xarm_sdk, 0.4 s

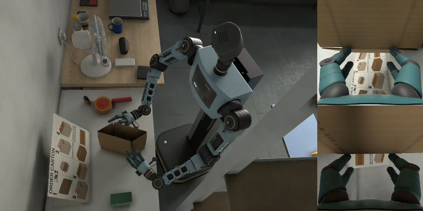R 573 -101 117, 98 20 0, 0 0 100, 82, tips 18 -50 132, 19 48 132, -19 50 131, -19 -50 131. L 532 90 116, 38 -93 0, 0 0 -100, 85, tips 19 51 131, 19 -50 131, -19 -50 131, -19 50 131. Base. Camera 718 558 1489, -28 -44 -85, -91 39 10
right.set_servo_cartesian([573.1, -101.0, 117.4, 89.8, 0.0, 101.8])
right.set_gripper_position(625)
right.move_thumb(18.5, -50.0, 131.5)
right.move_index(18.6, 48.2, 131.9)
right.move_middle(-18.6, 49.9, 131.5)
right.move_ring(-18.6, -49.6, 131.4)
left.set_servo_cartesian([531.9, 90.4, 116.3, -90.0, -0.1, -157.8])
left.set_gripper_position(644)
left.move_thumb(18.8, 51.1, 131.2)
left.move_index(18.6, -49.7, 131.4)
left.move_middle(-18.6, -50.0, 131.0)
left.move_ring(-18.6, 49.9, 131.0)
base.move(0.0, 0.0, 0.0)

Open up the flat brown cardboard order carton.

right.set_servo_cartesian([575.8, -124.2, 117.8, 89.8, 0.0, 101.8])
right.set_gripper_position(642)
right.move_thumb(18.5, -50.7, 131.4)
right.move_index(18.6, 49.9, 131.7)
right.move_middle(-18.6, 49.6, 131.4)
right.move_ring(-18.6, -50.2, 131.4)
left.set_servo_cartesian([527.3, 108.9, 116.8, -90.0, -0.2, -157.5])
left.set_gripper_position(649)
left.move_thumb(18.8, 50.4, 130.9)
left.move_index(18.6, -50.5, 131.4)
left.move_middle(-18.6, -50.1, 130.9)
left.move_ring(-18.6, 50.1, 130.9)
base.move(-0.2, -0.1, 0.0)
